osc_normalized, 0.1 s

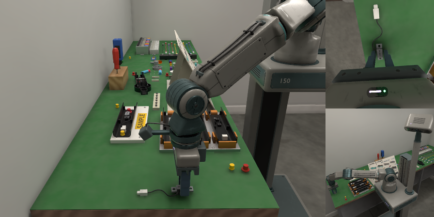R 558 -426 21, 0 -1 -100, -100 -9 0, 24. Base. Camera 1066 -452 446, -91 -4 -40, -4 100 -1

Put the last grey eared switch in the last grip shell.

[-0.005, 0.001, 0.001, 0.000, 0.000, 0.000, 1.00, 0.000, 0.000, 0.000]
